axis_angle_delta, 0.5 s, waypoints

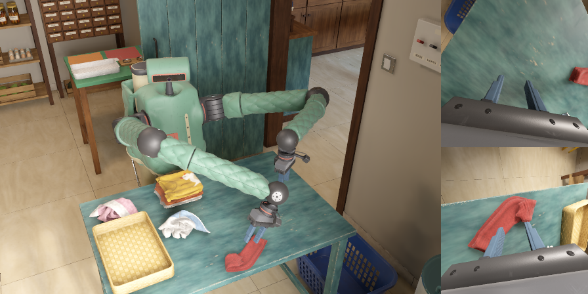R 919 -46 85, 1 -50 -87, 3 -87 50, 43. L 744 224 146, 0 0 -100, 49 -87 0, 44. Base. Camera 1937 -736 1282, -74 40 -54, 48 87 -1

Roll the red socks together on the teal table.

right position: -1.7 3.0 -0.2; rotation: 0.63 0.20 0.75 15.4; gripper: 4.6
left position: 0.0 0.0 0.0
base: 0.0 0.0 0.0
